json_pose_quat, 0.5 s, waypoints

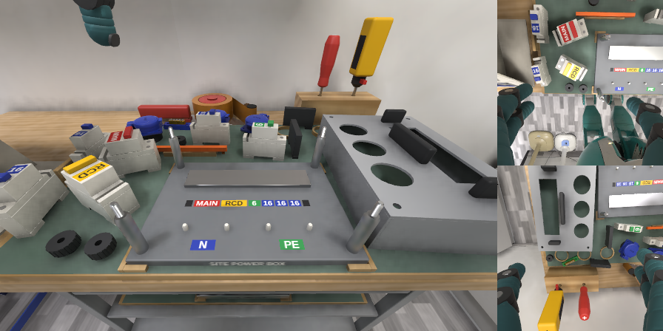R 497 -185 280, 0 0 -100, 0 100 0, 126, tips 0 -75 146, 12 74 147, -12 74 147. L 363 170 218, 0 0 -100, -3 -100 0, 111, tips 0 65 146, 12 -63 147, -12 -63 147. Base. Head 0 37. Camera 194 0 215, 80 0 -60, 0 -100 0
{"right": {"position": [0.497, -0.185, 0.280], "rotation": [0.001, 0.000, 1.000, 0.000], "gripper": 0.126, "thumb": [0.000, -0.075, 0.146], "index": [0.012, 0.074, 0.147], "middle": [-0.012, 0.074, 0.147]}, "left": {"position": [0.363, 0.170, 0.218], "rotation": [0.000, 1.000, -0.017, 0.000], "gripper": 0.111, "thumb": [0.000, 0.065, 0.146], "index": [0.012, -0.063, 0.147], "middle": [-0.012, -0.063, 0.147]}, "base": [0.000, 0.000, 0.000], "head": [-0.002, 0.648]}

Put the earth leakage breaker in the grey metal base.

{"left": {"position": [0.365, 0.177, 0.181], "rotation": [0.000, 0.996, -0.088, -0.001], "gripper": 0.080, "thumb": [0.000, 0.052, 0.146], "index": [0.012, -0.043, 0.147], "middle": [-0.012, -0.043, 0.147]}, "head": [-0.002, 0.646]}
